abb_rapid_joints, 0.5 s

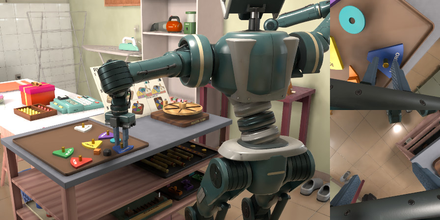R joints -20 128 30 129 122 -72 51, 330 -254 249, 0 0 -100, 0 100 0, 110. L joints 91 122 -117 132 -108 72 -30, 176 458 35, -1 0 -100, -68 -74 1, 28. Torso joints 362. Base. Camera -1065 612 530, 93 -25 -28, -26 -97 -1
T_ROB_R: MoveAbsJ [-19.8,128.4,30.0,129.0,121.8,-72.0,50.6], vmax, fine, tool0;
T_ROB_R: g_MoveTo 110.0;
T_ROB_L: MoveAbsJ [91.1,122.4,-117.0,131.6,-108.2,71.9,-30.1], vmax, fine, tool0;
T_ROB_L: g_MoveTo 27.6;
Set_torso [362.1];
Set_base [0.0,0.0,0.0];

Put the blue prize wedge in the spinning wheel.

T_ROB_R: MoveAbsJ [-19.7,128.4,30.1,129.0,121.9,-72.1,50.6], vmax, fine, tool0;
T_ROB_L: MoveAbsJ [91.7,122.2,-118.5,131.3,-109.1,71.3,-30.1], vmax, fine, tool0;
Set_base [-0.1,0.1,0.0];
